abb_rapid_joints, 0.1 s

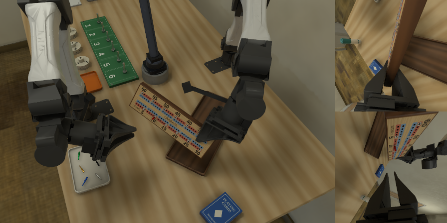R joints -18 -14 130 45 22 1, 307 -215 165, 41 84 -36, -16 45 88, 16. L joints 36 27 77 53 73 74, 384 -52 131, 13 -47 -87, -52 72 -46, 18. Camera 710 -328 762, -55 30 -78, 47 88 1
T_ROB_R: MoveAbsJ [-18.3,-14.1,129.6,44.7,22.2,1.2], vmax, fine, tool0;
T_ROB_R: g_MoveTo 16.2;
T_ROB_L: MoveAbsJ [36.5,26.8,76.8,52.7,72.8,73.9], vmax, fine, tool0;
T_ROB_L: g_MoveTo 17.8;

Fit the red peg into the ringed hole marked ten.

T_ROB_R: MoveAbsJ [-24.0,-6.6,121.5,60.4,20.7,-14.8], vmax, fine, tool0;
T_ROB_L: MoveAbsJ [36.5,27.0,77.2,52.2,70.1,65.5], vmax, fine, tool0;
T_ROB_L: g_MoveTo 7.7;
